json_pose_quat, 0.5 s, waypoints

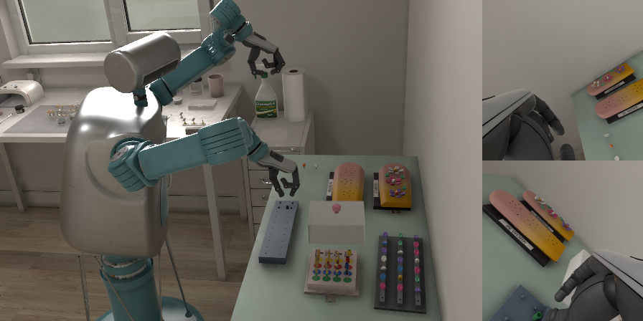R 519 -159 72, 6 -2 -100, 95 -29 6, 5, tips 15 32 125, 16 61 126, 7 44 74. L 515 83 336, 0 0 -100, -100 0 0, 7, tips 18 -31 106, 18 -63 108, 7 -43 74. Base. Camera 339 -1524 879, 4 89 -45, 99 -9 -9
{"right": {"position": [0.519, -0.159, 0.072], "rotation": [0.025, 0.803, 0.595, 0.017], "gripper": 0.005, "thumb": [0.015, 0.032, 0.125], "index": [0.016, 0.061, 0.126], "middle": [0.007, 0.044, 0.074]}, "left": {"position": [0.515, 0.083, 0.336], "rotation": [0.000, -0.706, 0.709, -0.001], "gripper": 0.007, "thumb": [0.018, -0.031, 0.106], "index": [0.018, -0.063, 0.108], "middle": [0.007, -0.043, 0.074]}, "base": [0.000, 0.000, 0.000]}

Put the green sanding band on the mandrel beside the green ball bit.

{"right": {"position": [0.519, -0.159, 0.033], "rotation": [0.024, 0.803, 0.595, 0.017], "thumb": [0.015, 0.034, 0.125], "index": [0.016, 0.060, 0.126]}, "left": {"thumb": [0.017, -0.030, 0.106], "middle": [0.007, -0.043, 0.073]}}
